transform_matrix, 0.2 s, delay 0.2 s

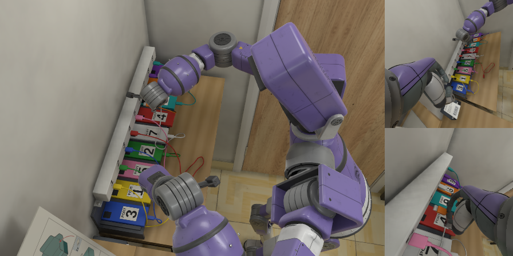R 539 -232 995, 14 1 -99, -9 -100 -2, 0, tips 17 38 107, 22 52 108, 6 45 63, -10 43 55. L 391 234 1265, 0 0 -100, -71 70 0, 5, tips 17 -32 106, 18 -62 108, 6 -43 74, -10 -41 66. Base. Camera 256 595 2078, 10 -57 -82, -98 -17 0
right matrix: 0.986 -0.090 0.142 0.539 -0.093 -0.996 0.011 -0.232 0.140 -0.024 -0.990 0.995; gripper: 0.000; thumb: 0.017 0.038 0.107; index: 0.022 0.052 0.108; middle: 0.006 0.045 0.063; ring: -0.010 0.043 0.055
left matrix: -0.703 -0.711 -0.003 0.391 -0.711 0.703 -0.001 0.234 0.003 0.001 -1.000 1.265; gripper: 0.005; thumb: 0.017 -0.032 0.106; index: 0.018 -0.062 0.108; middle: 0.006 -0.043 0.074; ring: -0.010 -0.041 0.066
base: 0.000 0.000 0.000

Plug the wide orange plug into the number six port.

right matrix: 0.987 -0.082 0.139 0.543 -0.087 -0.996 0.029 -0.234 0.136 -0.040 -0.990 0.994; thumb: 0.018 0.045 0.103; index: 0.021 0.045 0.104; middle: 0.006 0.045 0.062
left thumb: 0.018 -0.032 0.107; index: 0.017 -0.061 0.107
